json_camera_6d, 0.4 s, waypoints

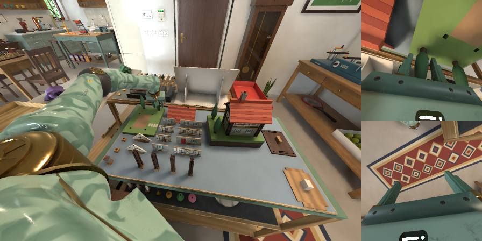R 477 403 -4, 1 74 67, 35 -63 69, 110. L -153 -103 822, 0 46 89, -100 1 -1, 43. Base. Head 39 42. Camera 541, 0 -74 -67
{"right": {"position": [0.477, 0.403, -0.004], "rotation": [-0.938, -0.225, 0.264, 0.347, -0.630, 0.695], "gripper": 0.110}, "left": {"position": [-0.153, -0.103, 0.822], "rotation": [0.014, 0.886, -0.464, -1.000, 0.012, -0.008], "gripper": 0.043}, "base": [0.000, 0.000, 0.000], "head": [0.686, 0.732]}

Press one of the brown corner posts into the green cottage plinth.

{"right": {"position": [0.477, 0.403, -0.004], "rotation": [-0.938, -0.225, 0.265, 0.347, -0.630, 0.695], "gripper": 0.110}, "left": {"position": [-0.153, -0.152, 0.774], "rotation": [-0.002, 0.883, -0.470, -1.000, 0.001, 0.006], "gripper": 0.042}, "base": [0.000, 0.000, 0.000], "head": [0.686, 0.732]}
